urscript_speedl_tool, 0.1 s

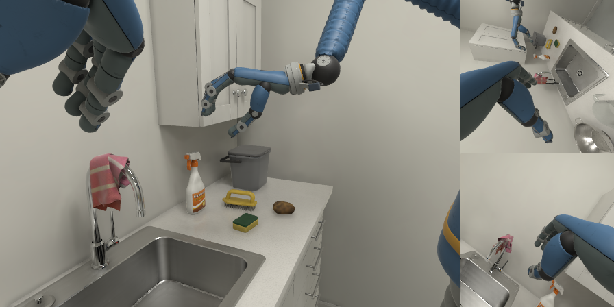R -27 100 855, -60 79 13, -77 -62 16, 70, tips 26 27 198, 37 123 200, 7 123 199, -22 124 194. L -204 31 282, -68 71 21, -29 0 -96, 154, tips 26 18 196, 36 -165 199, 7 -168 200, -22 -169 194. Camera 550, 0 23 97, 100 2 0

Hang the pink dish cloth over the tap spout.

halt
